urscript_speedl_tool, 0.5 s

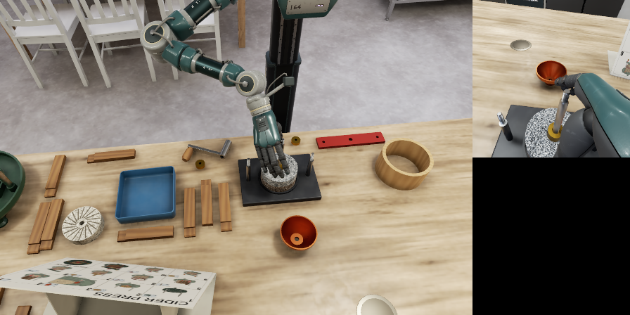R 123 765 602, 51 86 -10, -13 -4 -99, 96, tips -4 -25 114, 23 119 118, 4 121 122, -14 119 117, -33 115 95. Base. Camera 903, -2 79 61, 100 3 0

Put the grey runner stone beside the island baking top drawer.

speedl(in_tool([-0.051, -0.004, 0.086, 0.00, 0.01, -0.01]), a=5)
rq_move(0)
set_thumb([0.000, 0.000, 0.000])
set_index([0.000, 0.000, 0.000])
set_middle([0.000, 0.000, 0.000])
set_ring([0.000, 0.000, 0.000])
set_little([0.000, 0.000, 0.000])
set_base([0.000, 0.000, 0.000])
